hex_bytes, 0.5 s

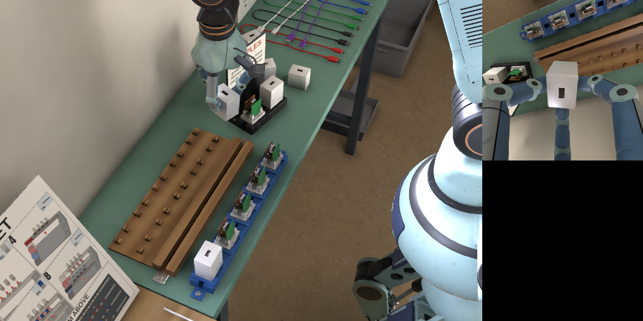R -37 788 830, 2 100 3, -97 3 -26, 33, tips 0 -26 146, 22 13 146, -19 11 145. Base. Camera 1031, 0 76 65, 100 0 0

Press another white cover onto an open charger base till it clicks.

B648A881A84184CC66DF9800800800800800800800800800800800800
